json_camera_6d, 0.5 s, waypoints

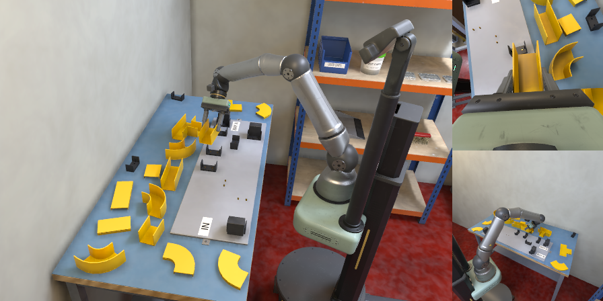R -62 -95 1609, -21 97 -7, -94 -18 27, 53. Base. Camera 980, 3 -82 -58
{"arm": {"position": [-0.062, -0.095, 1.609], "rotation": [-0.254, -0.128, -0.959, -0.944, -0.183, 0.275], "gripper": 0.053}, "base": [0.000, 0.000, 0.000]}

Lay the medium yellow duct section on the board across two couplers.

{"arm": {"position": [-0.055, -0.029, 1.590], "rotation": [-0.094, -0.193, -0.977, -0.985, -0.122, 0.119], "gripper": 0.045}, "base": [0.000, 0.000, 0.000]}
